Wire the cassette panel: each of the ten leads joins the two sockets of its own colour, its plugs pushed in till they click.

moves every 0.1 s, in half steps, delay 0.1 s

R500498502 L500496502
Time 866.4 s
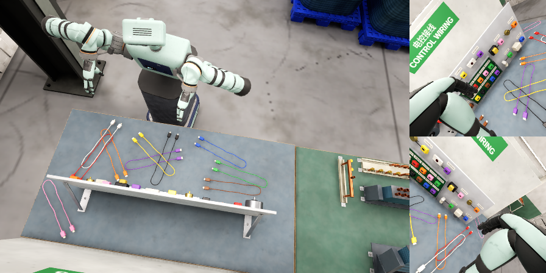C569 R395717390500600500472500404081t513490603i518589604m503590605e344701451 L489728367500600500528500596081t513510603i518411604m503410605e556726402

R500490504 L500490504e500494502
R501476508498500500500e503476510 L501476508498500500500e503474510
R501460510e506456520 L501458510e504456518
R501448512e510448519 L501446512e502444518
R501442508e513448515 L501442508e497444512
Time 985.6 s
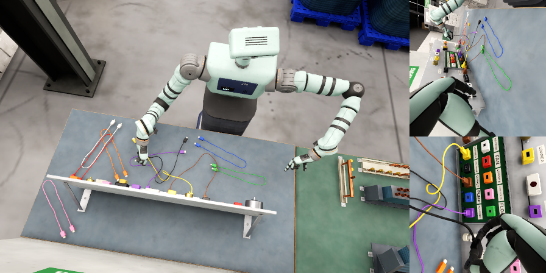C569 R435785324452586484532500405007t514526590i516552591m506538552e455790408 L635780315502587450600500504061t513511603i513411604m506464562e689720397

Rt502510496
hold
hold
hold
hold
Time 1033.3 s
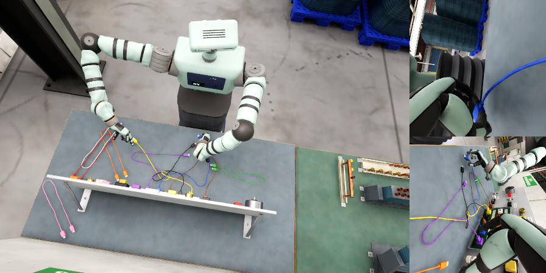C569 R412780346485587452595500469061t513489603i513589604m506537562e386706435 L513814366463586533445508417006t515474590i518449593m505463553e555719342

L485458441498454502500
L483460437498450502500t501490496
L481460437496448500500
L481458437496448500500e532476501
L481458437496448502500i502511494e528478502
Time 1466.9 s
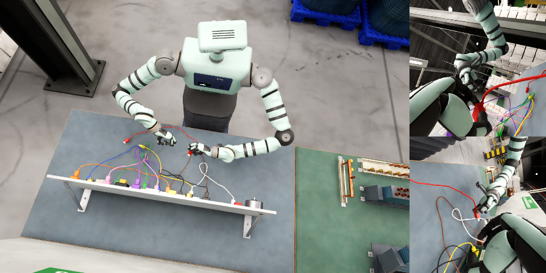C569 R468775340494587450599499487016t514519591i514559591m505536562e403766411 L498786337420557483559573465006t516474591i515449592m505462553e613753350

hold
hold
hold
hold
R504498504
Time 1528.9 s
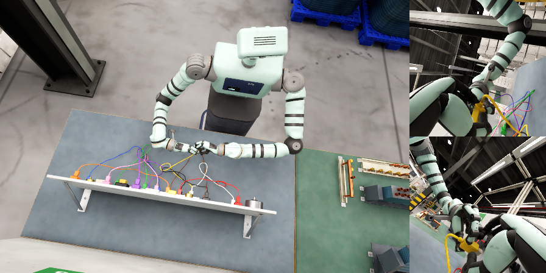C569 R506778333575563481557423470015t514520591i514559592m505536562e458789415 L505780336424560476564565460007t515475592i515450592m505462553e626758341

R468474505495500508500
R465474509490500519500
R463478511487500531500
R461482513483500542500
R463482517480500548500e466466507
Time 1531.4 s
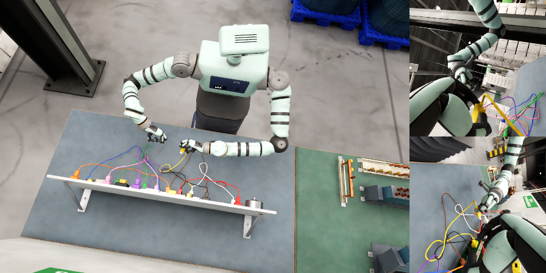C569 R453769342494587451599499487015t514520591i514559592m505536563e415764425 L484780338424560476564565460007t515475592i515450592m505462553e604758343

B502466500
B501481499
hold
hold
hold
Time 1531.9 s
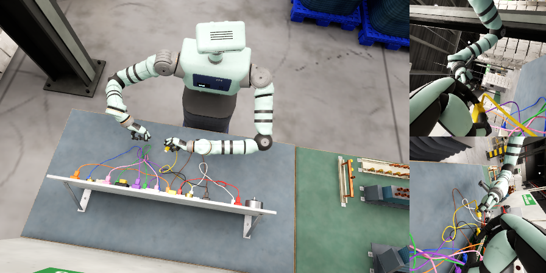C569 R438769343494587451599499487015t514520591i514559592m505536563e399763426 L468780339424560476564565460007t515475592i515450592m505462553e590758345

hold
hold
hold
hold
Lt501478486
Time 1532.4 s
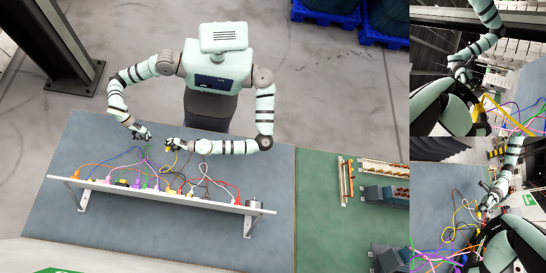C569 R438769343494587451599499487015t514520591i514559592m505536563e399764426 L469780340424560476564565460007t515475592i515450592m505462553e589758345

hold
hold
hold
Rt500498500i500501500 L504492498497498494500
Rt499493500i499507500 L509484491495494486500
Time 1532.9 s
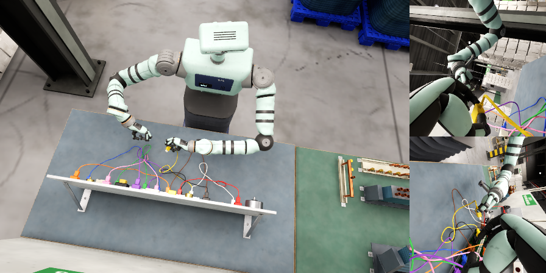C569 R438769343494587451599500487015t514520591i514559592m505536563e399764426 L469780339424560475564565460007t513475591i515450593m505462553e589756344

Rt498488502i498512502 L516472481494488476500
Rt499485508i499516509 L522462472491482467500
Rt499485512i499517513 L525458466490478457500
R502496502t501482510i500514509 L527454462490476453500
R510490495496500500500i501509503 L526452458490474451500
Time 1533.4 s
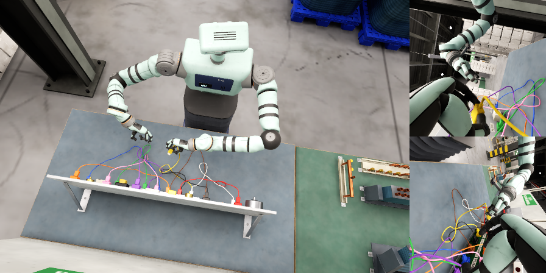C569 R439769343494587451599500487041t513504599i512578601m505536563e399764426 L474773332445575463583544466007t512475591i515450593m505462553e586724338

R521484482490502501500t500492501i501506500 L526454456494476452500
R537474465482502504500t499497499 L524454448496478458500
R554464449474502504500 L519458438497482466500
R563456438468504505500t500499500e530524429 L512462427498488478500
R568452432466504507500e539526420 L505470419499494488500
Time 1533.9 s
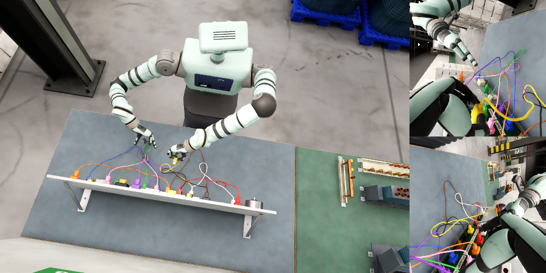C569 R446763335491580440599500485060t513490603i513588604m505536563e402766418 L482763317487586451599506484006t512475591i515450593m505462553e564680355

R570452430464504507500e547526420 L501480422499498494500
R568458432464504507500e554530425 L498486430
R557472437464504507500 L497492444
R545486442462506507500 L496496458
R532500451466506507500 L498498474
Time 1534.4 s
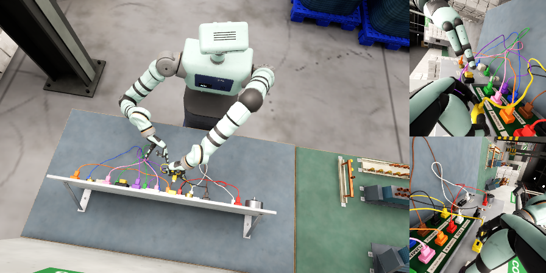C569 R463753315484556419598500481060t513489603i513587604m505536563e415773398 L482758297493587451599500486006t512475591i515450593m505462553e554682358

R523512460470504507500 L499498486
R516512471478502504500
R509508483486502503500
R505502494
L504498502
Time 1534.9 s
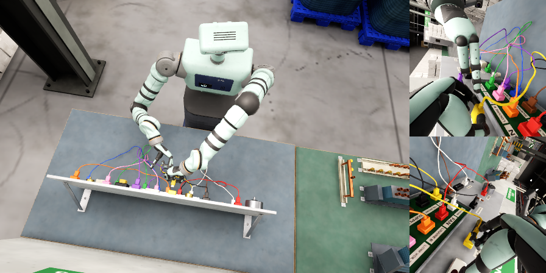C569 R468754305479536409598500478060t513489603i513587604m505536563e426783396 L481758292493587451599500486006t512475591i515450593m505462553e552685356

R502498502498500500500
hold
L502496502
L502496502502500502500
L504496496510498505500e508520481
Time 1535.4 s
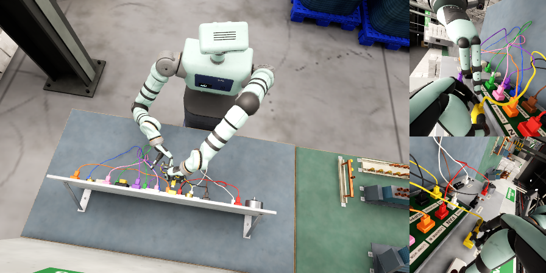C569 R468755304479534408597500478060t513489603i513587604m505536563e427783396 L481758292493587450599500486006t512475591i515449593m505462553e552686356

L503496488517494509500
L503496488515494507500e506528479
L503498492510498503500
L503496492
L501496494500500502500
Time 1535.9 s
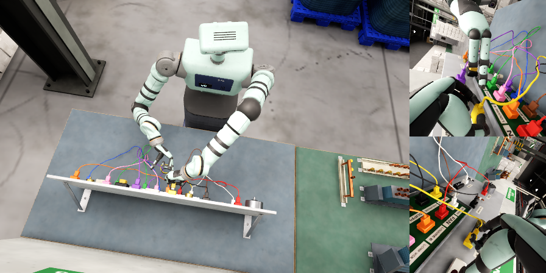C569 R468755304479534408597500478060t513489603i513587604m505536563e427783397 L481758290491591460599506490006t512475591i515449593m505462553e554690352

L500496496e501518488
L501496494
hold
hold
hold
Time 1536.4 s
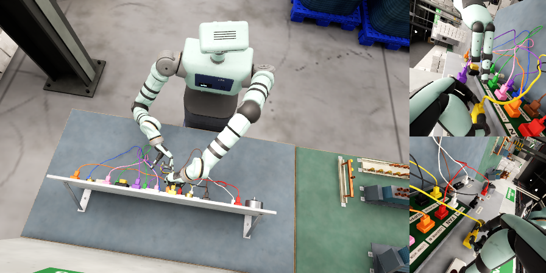C569 R468754305479534408597500478060t513489603i513587604m505536563e427783397 L481758288490591461599507490007t513475591i515450593m505462553e555693351

hold
L504498506
L505498514
L504496518e510496497
L504496518e512498497
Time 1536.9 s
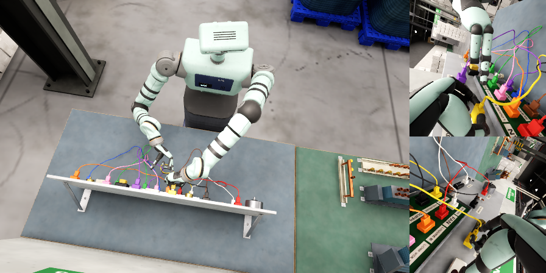C569 R468755304479534408597500478060t513489603i513587604m505536563e427783397 L481758289490591461599507490006t512475591i515449593m505462553e556691351

L505496514
hold
Lt505479486
hold
L502498500
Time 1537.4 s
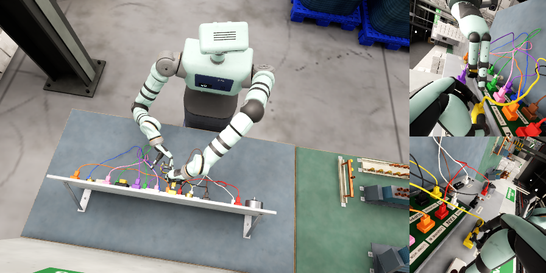C569 R468755304479534408597500478060t513489603i513587604m505536563e427783396 L482758291490591461599507490006t512475591i515449593m505462553e557690351

L500498498490498499500
L500498496480498500500
L501498494484500499500
L501496492
L501496492
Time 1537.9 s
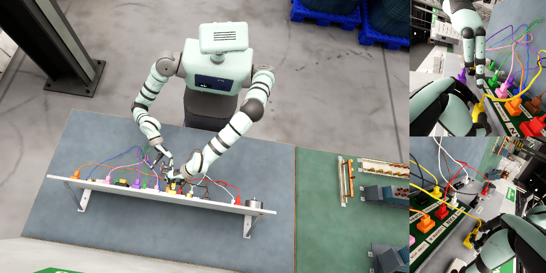C569 R468755304479534408597500478060t513489603i513587604m505536563e427783396 L481758289491587452599505490007t515475591i515450593m505462553e557690352

L501498492
hold
hold
hold
hold
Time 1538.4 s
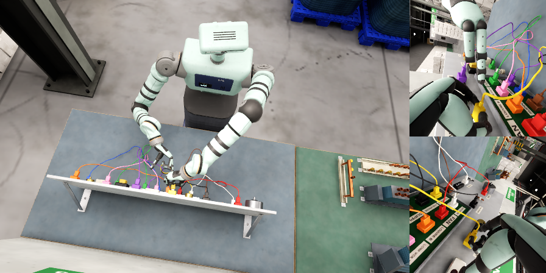C569 R468755305479534408597500478060t513489603i513587604m505536563e427783396 L481758288491587452599505490007t516475591i515450593m505462553e556691351

hold
hold
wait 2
R503498490
R504500478e513498485
R504502472e515498483
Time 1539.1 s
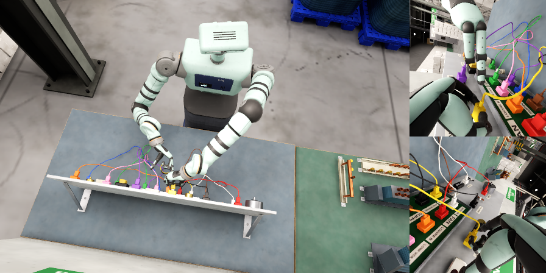C569 R468755303479534408597500478060t513489603i513587604m505536563e427783396 L481758288491587452599505490007t516475591i515450593m505462553e556691351

R504502472e513496483
R506502477 L504498500498506496500t500479486i505522483
R507500485 L506498499495510492500
R503500490 L504496498497506494500
R501498490i500503499
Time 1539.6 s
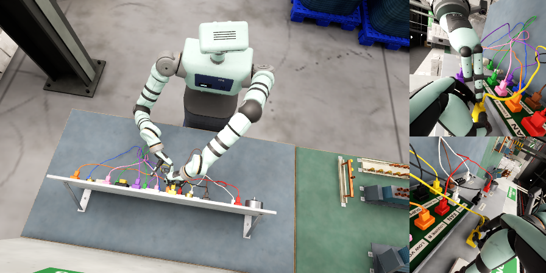C569 R469756297479534408597500478060t513489603i513587604m505536563e430782392 L481759287492587451599502486006t515475591i515449593m505462553e556691351

R497498488 L502496498
R497498486i500503499
R495498484 L502496498
R494498480 L502498496
R494500478 L500498496
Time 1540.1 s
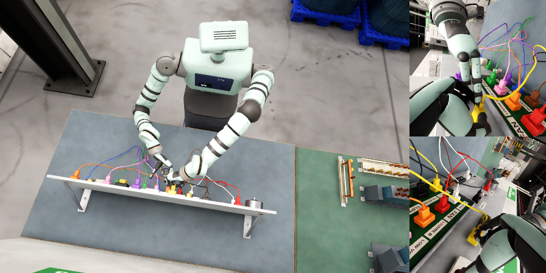C569 R468756294480534408598500479062t513489603i513592603m505536563e430781391 L481758287492586450599500485006t514475591i515450593m505462553e555692351

R494500480i499497501 L500498498
R495500484i499496501
Ri498494502 L502498502500502500500
hold
Ri498492503
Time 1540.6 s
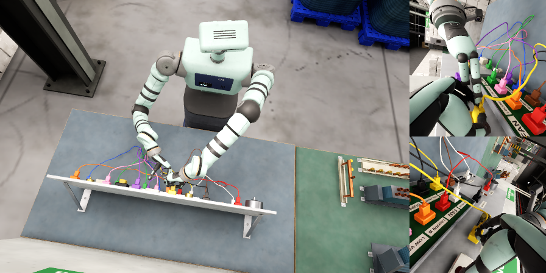C569 R467756293482534408598499481064t513489603i514594602m505537563e429780390 L481758286492586450599500485006t514475592i515450593m505462553e555693351

Ri498491503
R497500490i497490503 Lt501483490i503518488
R499494508i497489503m499500499 L502498500t500494497i501507497
R501488530i497489504 Lt500501500i500499500
R500482552i499493502m500500499e494512521 Lt500502500
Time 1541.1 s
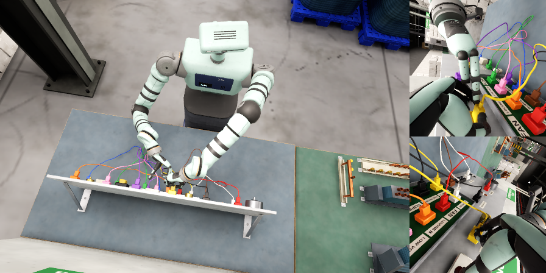C569 R467755294481534408598500479059t513489603i512586604m505536562e428780391 L481758286492587451599501485007t514475591i516449593m505462553e555693351

R498478566502502500500t500503501i501496501e486510527 L502496502t500503500i500498500
R493476579506500499500t500505501i502497499m501500500 L505494510t500503500i500498500
R486476590510498497500i501499499 L506490520t499504500i499496500
R478482598516496497500t500505501 L509482533t499507500i498491499m500501504
R471486605522494496500t500504501i500498500e435466560 L512476543t499511500i498487498m500500505
